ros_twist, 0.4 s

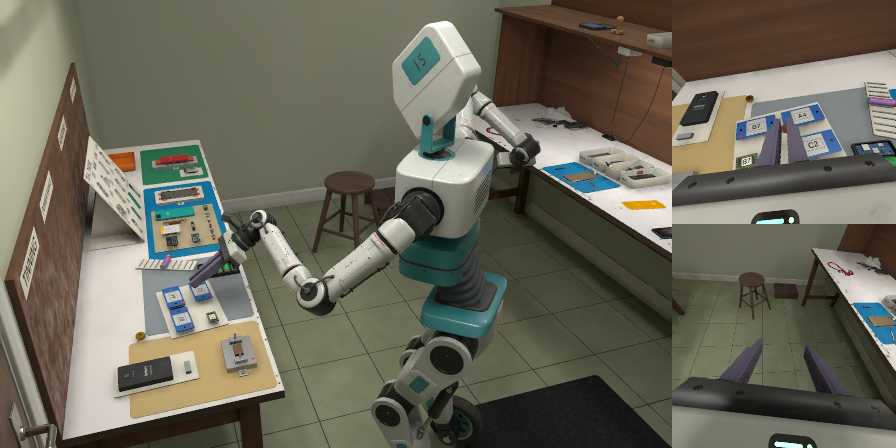R -5 -614 151, 41 -66 -62, -85 -53 0, 76. L 636 396 85, 58 56 -59, 69 -72 0, 10. Base. Camera -365 1521 1035, 39 -79 -47, -90 -44 -1

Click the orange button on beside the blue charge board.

right_twist: {linear: {x: 0.000, y: 0.000, z: 0.000}, angular: {x: 0.00, y: 0.00, z: 0.00}}
right_gripper: {position: 0.076}
left_twist: {linear: {x: 0.117, y: -0.203, z: -0.008}, angular: {x: -0.01, y: 0.00, z: -0.01}}
left_gripper: {position: 0.000}
cmd_vel: {linear: {x: 0.000, y: 0.000}, angular: {z: 0.000}}
